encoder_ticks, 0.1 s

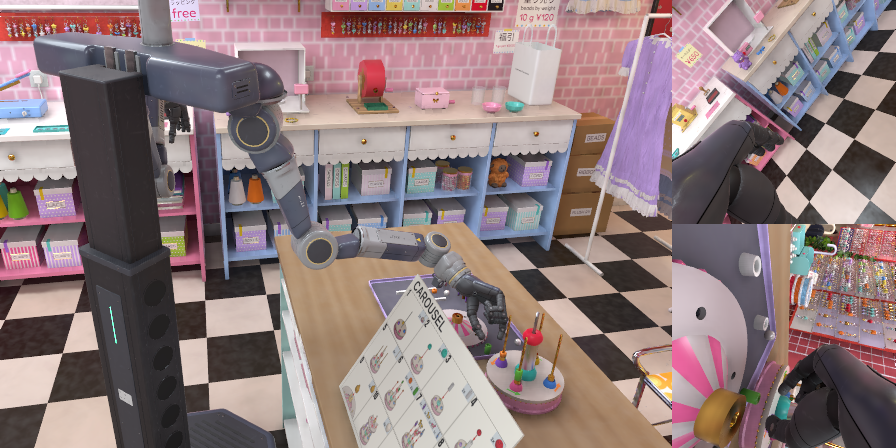R joints 58 28 -20 51 -58 -59 21, 290 -701 56, -69 -47 -55, 56 -83 0, 14, tips 15 26 125, 15 68 126, 7 43 74, -10 41 66, -21 39 59. L joints 21 27 11 122 1 -113 -9, 410 369 289, 0 0 -100, -92 -39 1, 96, tips 15 12 123, 21 -106 124, 4 -106 125, -13 -107 122, -28 -104 102. Torso joints 686. Base. Camera -823 -962 858, 77 47 -44, 53 -85 3
2708,2361,1821,2624,1387,1379,2292,14,15,26,125,15,68,126,7,43,74,-10,41,66,-21,39,59,2285,2356,2175,3440,2057,766,1948,96,15,12,123,21,-106,124,4,-106,125,-13,-107,122,-28,-104,102,686,0,0,2048

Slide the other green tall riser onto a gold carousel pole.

2707,2362,1818,2604,1379,1389,2311,14,15,26,125,15,68,126,7,44,74,-10,41,66,-21,39,60,2286,2356,2175,3441,2057,766,1948,96,15,12,123,21,-106,124,4,-106,125,-13,-107,122,-28,-104,102,686,0,0,2048
